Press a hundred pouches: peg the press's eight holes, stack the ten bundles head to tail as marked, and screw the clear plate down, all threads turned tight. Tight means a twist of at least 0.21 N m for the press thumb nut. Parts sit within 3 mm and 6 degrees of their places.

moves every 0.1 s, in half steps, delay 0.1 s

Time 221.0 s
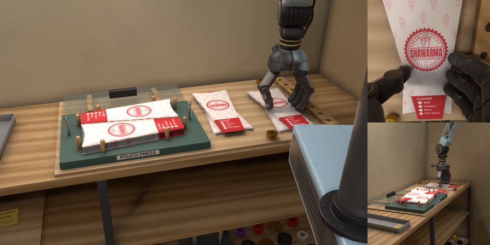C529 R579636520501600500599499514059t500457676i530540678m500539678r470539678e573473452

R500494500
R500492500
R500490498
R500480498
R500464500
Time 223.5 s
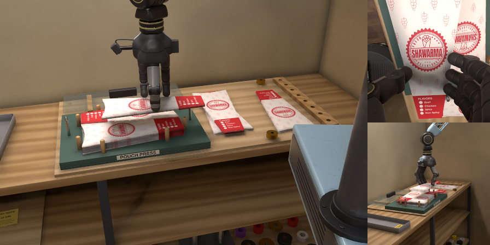C529 R481613483501600501490499600055t500460675i530539678m500539678r470539678e547466426

R442508477
R463512487
R484510495
hold
hold
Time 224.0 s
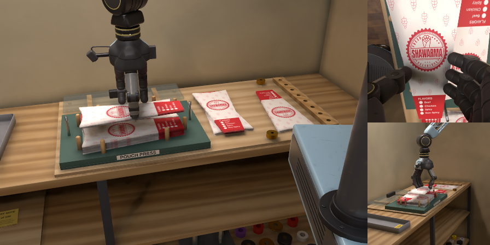C529 R469615479500600501486500599055t500460676i530539678m500539678r470539678e540471425

hold
R500500500
R500508498
R498522496502500498500
R498538496
R498546494
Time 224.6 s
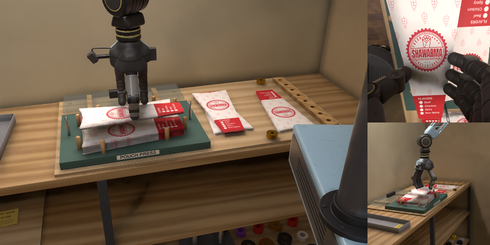C529 R469616479500600501486499599055t500460676i530539678m500539678r470539678e539471425

R500544496
R502532498
R500520498t500501500i500499500m500499500r500499500
Rt500497500i500503500m500503500r500503500
R500496500t500492500i500507500m500507500r500507500
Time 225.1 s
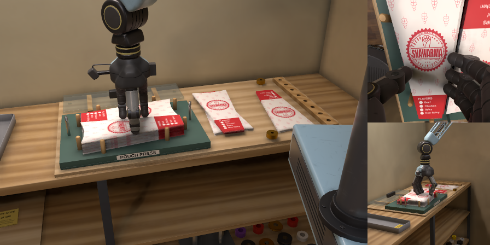C529 R469626478501600501486499599055t500460676i530539678m500539678r470539678e535476427

R500492500t500490500i500508500m500509500r500509500
R504478502
R510458505
R527442516500490500500t500499500i500500501m500499500r500499500
R550444530500474500500i500499500m500499500r500499500
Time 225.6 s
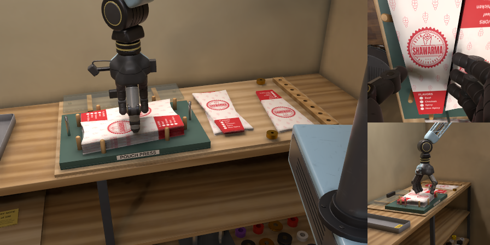C529 R470622478501600502486499599072t500451676i530546678m500547678r470547678e537474426

R569460544500456500500i500499500
R582482551500442500500
R584496551500432500500
R584500553500430500500
R584498553500430500500
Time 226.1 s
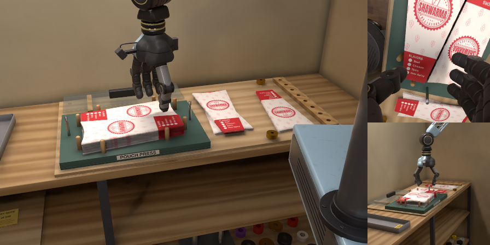C529 R486614488500600502449498586072t500451676i530546678m500546678r470546678e552467432

R584498551498432498500
R584500551498432498500
R584500551500432500500
R584500553500430500500
R584500551500430500500
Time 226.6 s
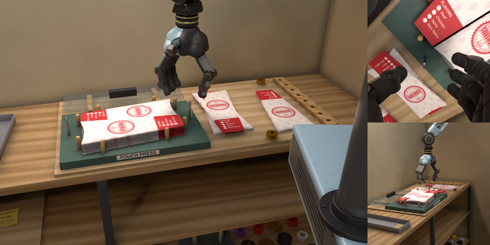C529 R507614501499600501409499542072t500451676i530546678m500546678r470546678e570466443

R582508551500430500500
R580518551500432500500
R573534544500438498500
R557556535500452498500
R536566523500470498500
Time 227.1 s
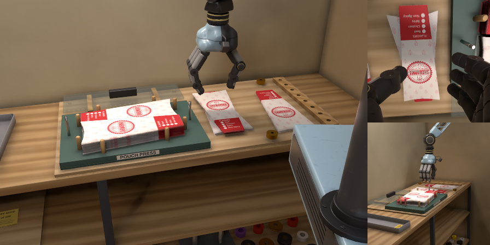C529 R527617513499600500401499484072t500451676i530546678m500546678r470546678e588470453

R519558512500486500500
R508538505
R502516500
hold
hold
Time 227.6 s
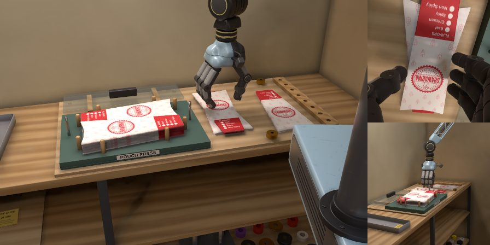C529 R532629517500600499404499470072t500451676i530546678m500546678r470546678e590477460

hold
R496518500500498500500
R492536501
R492544501500498498500
R496532502
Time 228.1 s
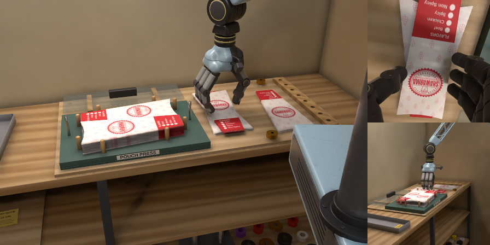C529 R531633517500600499405500470072t500451676i530546678m500546678r470546678e589479462

R500518498
hold
hold
Rt500502500i500498500m500498500r500498500
Rt500505500i500495500m500495500r500495500
hold
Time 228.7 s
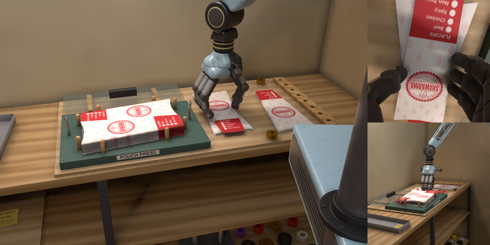C529 R531636517501600500405500469071t500452675i530545678m500546678r470546678e586481463

Ri500495500m500495500r500495500
Rt500505500i500495500m500495500r500495500
Rt500505500i500495500m500495500r500495500
R500502500t500500501i500495500m500495500r500495500
Rt500499500i500499500m500500501r500495500
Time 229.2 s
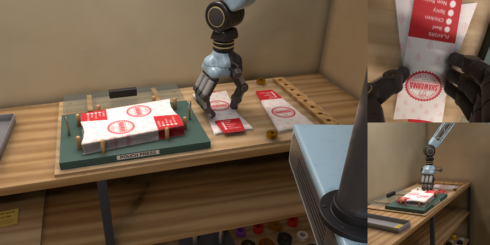C529 R531636517500600500405500469061t500455676i530540678m500540678r470540678e587481463

Rt500503500m500499500r500499500
Rt500505499i500499500m500499500r500499500
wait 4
R500500500
hold
hold
hold
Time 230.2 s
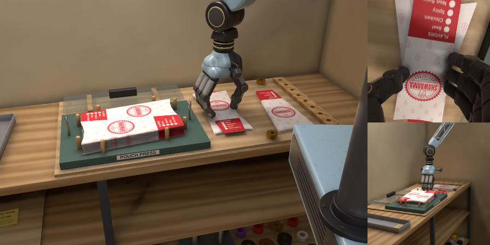C529 R531636517500600500405500469061t500455676i530540678m500540678r470540678e587481463

R500498500t500506499i500498499m500498499r500498499
hold
R500496500
R500496498
R500494498
Ri500498500
R500494500m500498500
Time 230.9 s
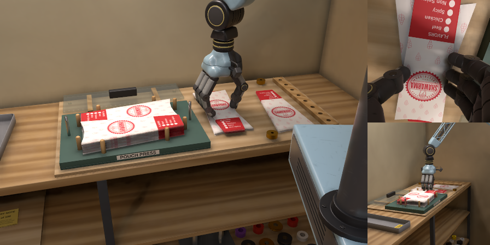C529 R531635517500600500405500469059t500457675i530539678m500539678r470539678e587481463

R500490500
R500478500r500498500
R500464500
R500446500
R498430500500504500500
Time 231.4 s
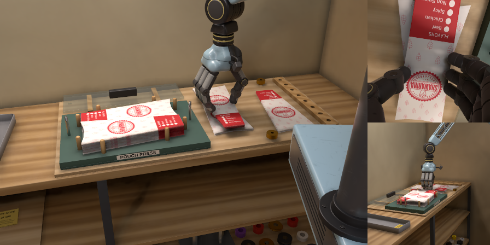C529 R530630517500600500405500469058t500458675i530539678m500539678r470539678e588478461

R482420497500522500500
R463422491500542500500
R435444485500556500500
R419468481498560500500
R411488481498560500500t500504500
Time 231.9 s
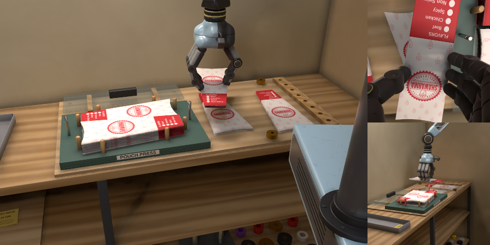C529 R522613514500600500400500499057t500458675i530539678m500539678r470539678e585469452

R409496478500558500500
R408500476502558500500
R406500476500558500500
R407500480500560500500
R409502480500560500500
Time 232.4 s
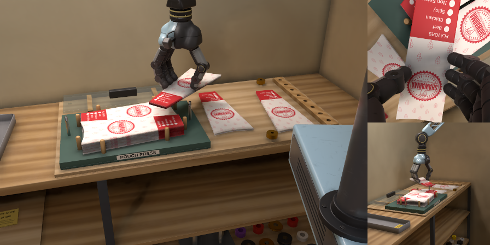C529 R499612509501600500412501548056t500459676i530539678m500539678r470539678e567472447

R407500478502558502500
R408500476502558502500
R408500476500558500500
R409500478500558500500
R413502481500546500500
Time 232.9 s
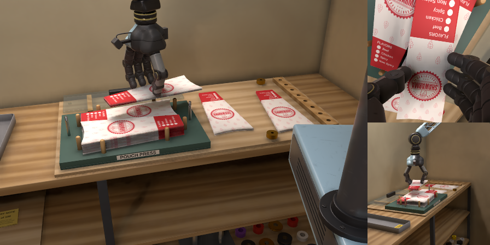C529 R475612504501600500448500585056t500459676i530539678m500539678r470539678e549477442

R425504484502532500500
R445508487502516500500
R465512491
R482508495500500502500
R494504498
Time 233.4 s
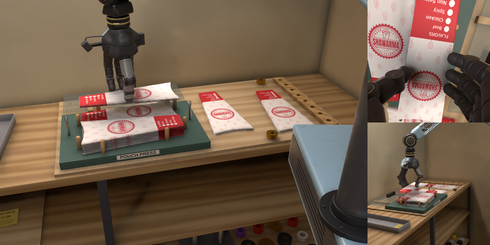C529 R460614501501600501466500594056t500459676i530539678m500539678r470539678e536484438

hold
hold
R502514500500502502500
R502530498
R504544498498502500500
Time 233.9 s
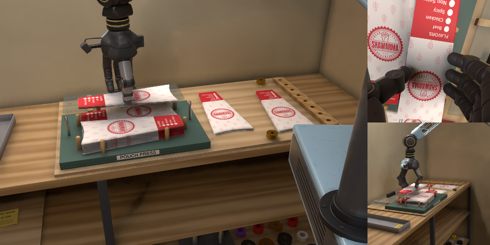C529 R460616501500600501467500594056t500460676i530539678m500539678r470539678e536484439

R502544498
R502538500
R500528500
R500512500t500499500i500501500m500501500r500501500
R500502500t500495500i500505500m500505500r500505500
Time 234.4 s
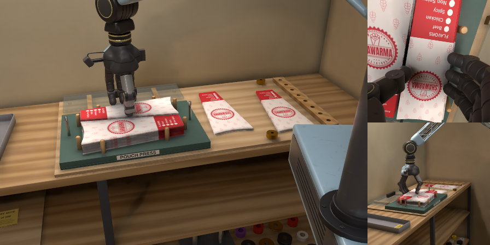C529 R460626501500600500467501594056t500460676i530539678m500539678r470539678e534489441

R502494500t500491500i500509500m500508500r500508500
R502488500m500508500r500508500
R508468501
R518450503t500499500i500500501m500501500r500501500
R553442510500496500500i500499500
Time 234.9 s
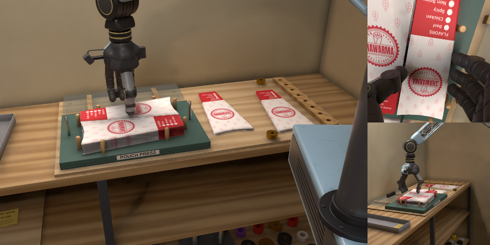C529 R461622501500600500467500594072t500452676i530547678m500547678r470547678e535488441

R589450519500490500500
R620470528500474500500
R636486529500458500500
R644500532500450500500
R644500532500448500500
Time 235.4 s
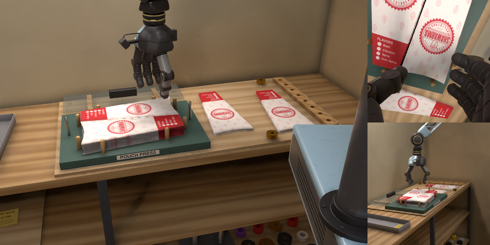C529 R487613506500600500448500585071t500452676i530545678m500546678r470546678e551475441

R644500530498448500500
R642498530500450498500
R642500530500450498500
R642500530500448500500
R644500532498448500500
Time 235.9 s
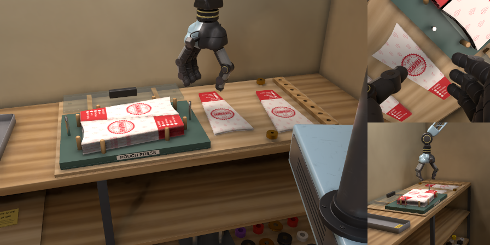C529 R522614513500600500416500554071t500452676i530546678m500546678r470546678e575467446

R644498532500450498500
R642500530500450498500
R640502530500448498500
R640514532500448500500
R630530529500452500500
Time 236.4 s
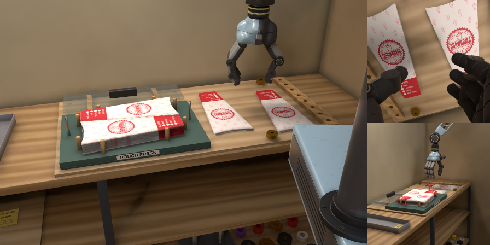C529 R557614521500600500401500512071t500452676i530546678m500546678r470546678e599465449

R601558520500468500500
R565574513500486498500
R528570506
R510552503500500498500
R502528500
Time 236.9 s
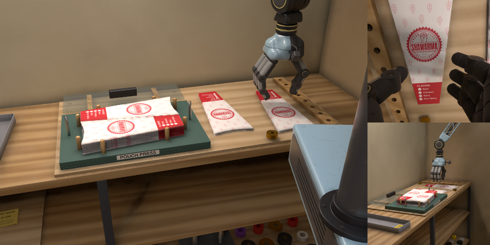C529 R576628525500600499400500493071t500452676i530546678m500546678r470546678e612472457

hold
hold
hold
R504518500
R506536500500498500500
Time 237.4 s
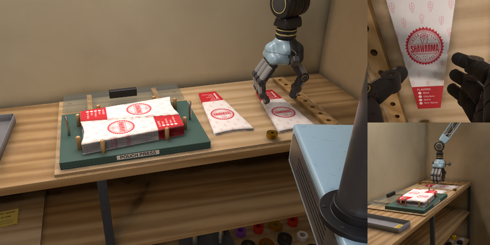C529 R576630525500600499400500493071t500452676i530546678m500546678r470546678e612474459

R504542500
R502530502
R500516500
hold
hold
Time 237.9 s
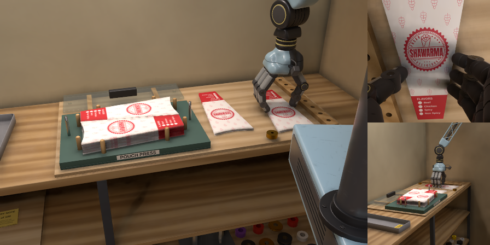C529 R577638525500600499400500492070t500452676i530546678m500546678r470546678e611478463

Rt500502500i500498500m500498500r500498500
Rt500505500i500495500m500495500r500495500
hold
Rt500505500i500495500m500495500r500495500
Rt500505500i500495500m500495500r500495500
Rt500505500i500495500m500495500r500495500
Rt500500501i500500501m500495500r500495500
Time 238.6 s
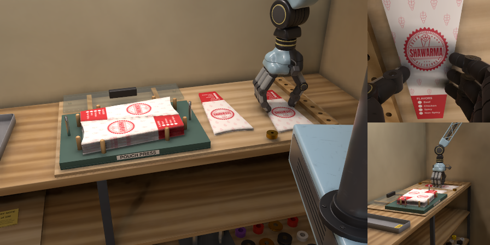C529 R577638525500600499400500492061t500456676i530541678m500541678r470541678e611478463

Rt500502500i500499500m500499500r500499500
Rt500504500i500499500m500499500r500499500
hold
Rt500504499
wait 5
R500500500
hold
hold
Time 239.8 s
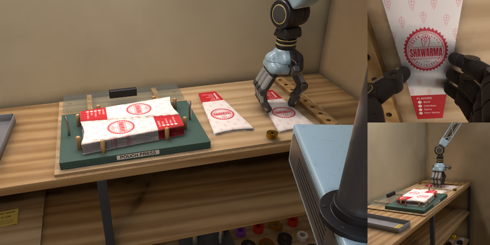C529 R577638525500600499400500492060t500457676i530540678m500540678r470540678e611478463

Rt500505499i500498499m500498499r500498499
R500498500
R500496500t500505499
R500494500i500498500r500498500
R500494500m500498500
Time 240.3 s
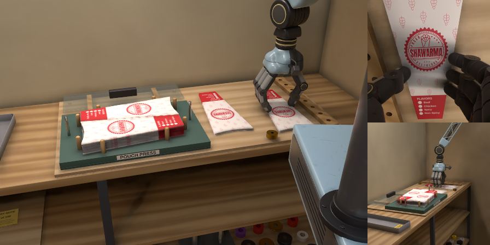C529 R577637525500600499400500492059t500457675i530540678m500540678r470540678e611478462

R500492500
R500480500
R500462498
R500438498
R496420498500502500500t500504500
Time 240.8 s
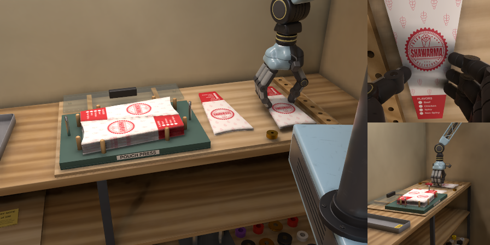C529 R577633525500600499400500492058t500458675i530540678m500540678r470539678e612475460

R475408490500512500500
R444408475500524500500
R407436460500538500500
R384470448500550500500
R372494445498556500500
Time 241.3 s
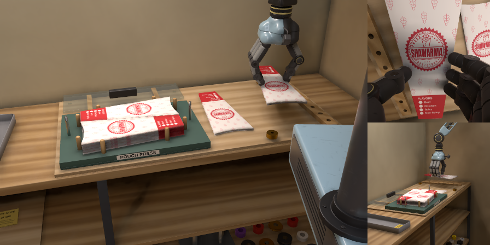C529 R567613521500600500400500507057t500459676i530540678m500540678r470539678e607463448

R368500443498558500500
R370500443500556502500
R374500443500556502500
R376500444500554500500
R376500444500554500500
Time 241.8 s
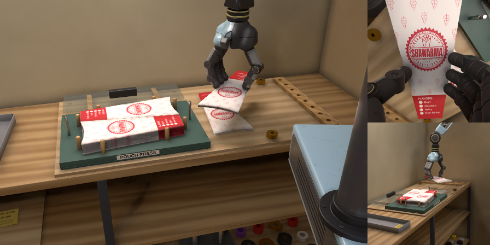C529 R535612507500600500416500554057t500459676i530539678m500539678r470539678e584461442

R372500443500554500500
R372498443500556502500
R370498443500558502500
R370500441500558500500
R372500443500556500500
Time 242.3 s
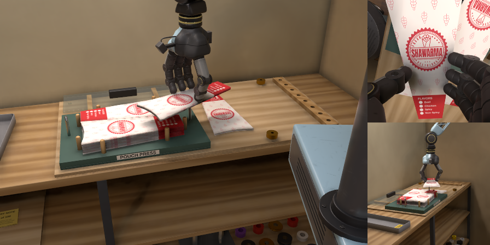C529 R504612493500600500450500587056t500460676i530539678m500539678r470539678e562463434

R378500446500552500500
R393500453500538502500
R413504461500520500500
R438508473
R459512483
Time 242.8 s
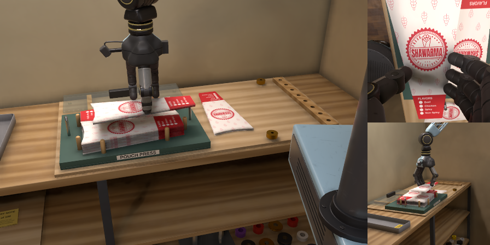C529 R475613481501600500486500599056t500460676i530539678m500539678r470539678e543468426

R481510490
hold
R500500500500500502500
hold
hold
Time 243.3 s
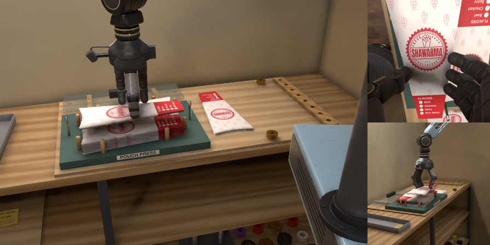C529 R469615478501600501486500599056t500460676i530539678m500539678r470539678e539471425

R500512498
R500526498
R500538498
R500538498
R502530498
